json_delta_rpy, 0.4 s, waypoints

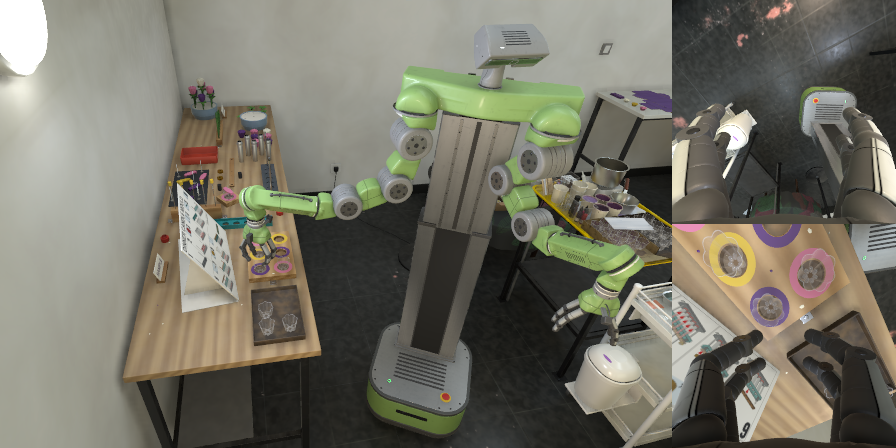R 310 -645 116, 0 -1 -100, 11 99 -1, 46, tips 19 -31 147, 18 31 147, -18 31 147, -18 -31 147. L 353 394 188, 0 0 -100, 0 -100 0, 126, tips 18 74 147, 18 -74 147, -18 -74 147, -18 74 147. Base. Camera 1355 -56 1122, -78 -23 -58, -31 95 4

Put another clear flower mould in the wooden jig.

{"right": {"position": {"x": 135.9, "y": 82.8, "z": -16.4}, "rotation": {"roll": 0.3, "pitch": -0.3, "yaw": 21.0}, "thumb": {"thumb_x": 0.0, "thumb_y": -0.1, "thumb_z": 0.0}, "index": {"index_x": 0.0, "index_y": 0.1, "index_z": -0.1}, "middle": {"middle_x": 0.0, "middle_y": 0.8, "middle_z": -0.1}, "ring": {"ring_x": 0.0, "ring_y": -0.1, "ring_z": -0.1}}, "left": {"position": {"x": -0.1, "y": 0.5, "z": -0.1}, "rotation": {"roll": -0.1, "pitch": -0.1, "yaw": 0.0}}, "base": {"forward": -0.1, "left": 0.0, "turn_left": 0.0}}
